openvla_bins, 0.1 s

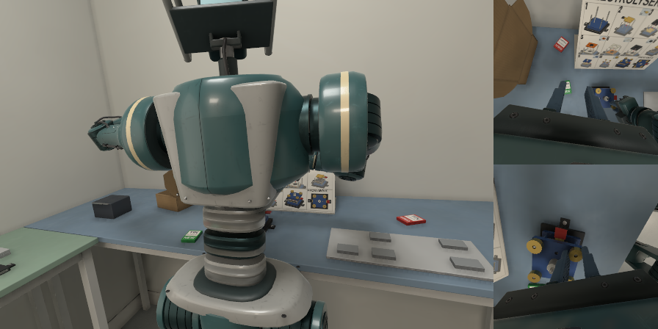R 41 150 886, 8 98 20, 9 20 -98, 23. L -135 -80 993, 33 76 56, 84 4 -54, 36. Base. Camera 419, -8 -98 -20

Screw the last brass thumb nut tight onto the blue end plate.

128 128 128 128 129 128 90 128 128 128 128 128 128 84 128 128 128
